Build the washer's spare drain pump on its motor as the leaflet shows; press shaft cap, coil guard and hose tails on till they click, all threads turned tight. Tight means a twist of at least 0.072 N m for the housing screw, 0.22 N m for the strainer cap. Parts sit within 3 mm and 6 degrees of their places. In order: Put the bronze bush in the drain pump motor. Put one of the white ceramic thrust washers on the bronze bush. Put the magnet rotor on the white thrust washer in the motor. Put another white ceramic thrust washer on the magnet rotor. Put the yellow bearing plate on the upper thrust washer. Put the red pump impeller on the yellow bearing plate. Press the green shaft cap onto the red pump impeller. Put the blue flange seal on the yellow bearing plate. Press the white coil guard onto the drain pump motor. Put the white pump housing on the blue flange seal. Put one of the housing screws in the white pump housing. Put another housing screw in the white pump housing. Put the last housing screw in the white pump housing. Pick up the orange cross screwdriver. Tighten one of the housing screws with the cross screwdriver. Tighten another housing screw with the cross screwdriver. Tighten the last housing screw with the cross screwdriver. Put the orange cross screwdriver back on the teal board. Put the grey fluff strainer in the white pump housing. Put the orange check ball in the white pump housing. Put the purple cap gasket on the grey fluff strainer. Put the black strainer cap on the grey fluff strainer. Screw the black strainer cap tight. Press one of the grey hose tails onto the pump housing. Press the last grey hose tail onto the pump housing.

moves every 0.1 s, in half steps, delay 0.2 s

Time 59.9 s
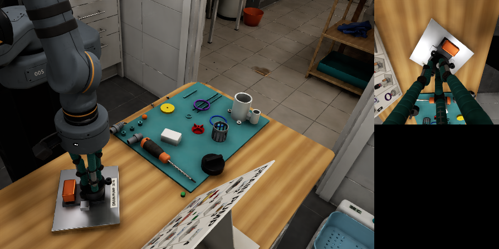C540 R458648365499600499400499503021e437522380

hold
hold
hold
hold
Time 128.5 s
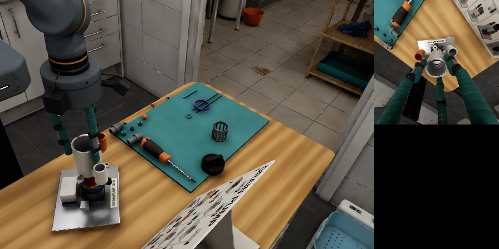C540 R457622367500600500572500431056e411512366

R500510498
R500510498
R500510500
R500510500
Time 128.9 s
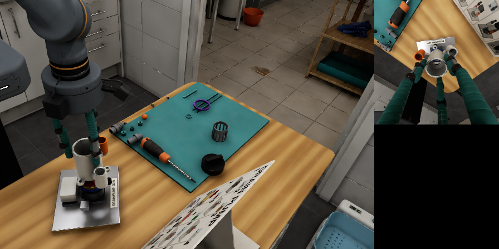C540 R457625366500600500571500429056e412513366

R500510500
R500510500
R500510500
R500510500
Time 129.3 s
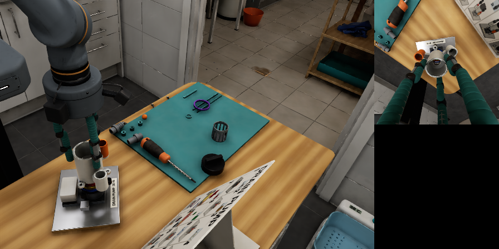C540 R457627366500600500570500429056e413514366

R500510500
R500510500
R500510500
R498510500
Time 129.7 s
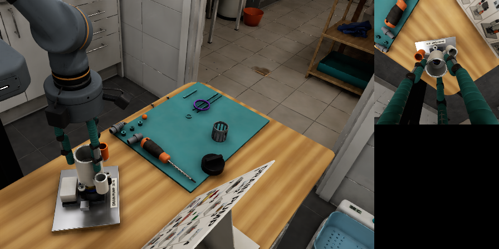C540 R458629366500600500571500429056e415515366

R500510500
R500510500
R500508500
R500506500
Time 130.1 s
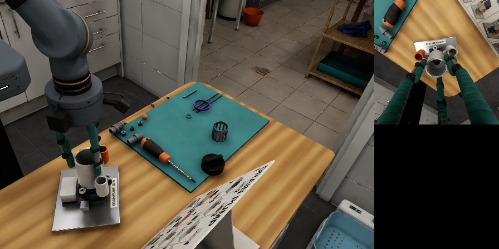C540 R458632366500600500570500429056e416516366

hold
hold
R500500500
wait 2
R498500502
hold
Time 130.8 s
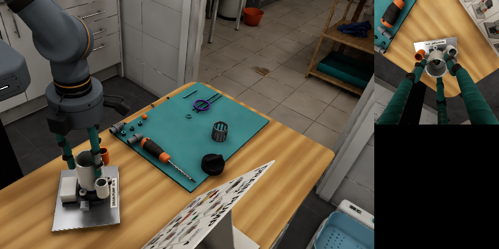C540 R457633366500600500570500429056e417516366

hold
hold
R500500500500502500500
hold
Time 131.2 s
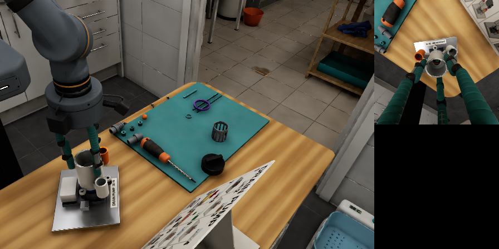C540 R457633367500600500571500429056e417516366

hold
R500500500500500500511
hold
hold
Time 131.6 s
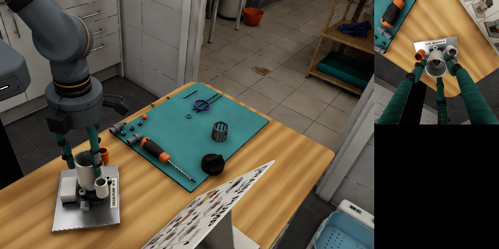C540 R457633367500600500570500429056e417516366

hold
hold
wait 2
R502500498500500500485
hold
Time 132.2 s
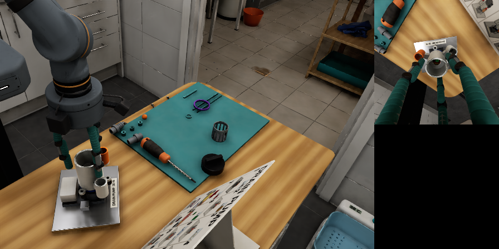C540 R457633367500600500570500429067e417516366

hold
hold
hold
hold
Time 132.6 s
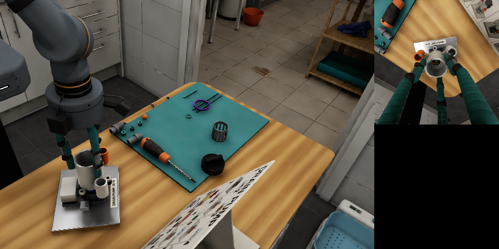C540 R457633366500600500570500429058e417516366

hold
R500500500500500500505
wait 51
R500500500500500500512
hold
hold
hold
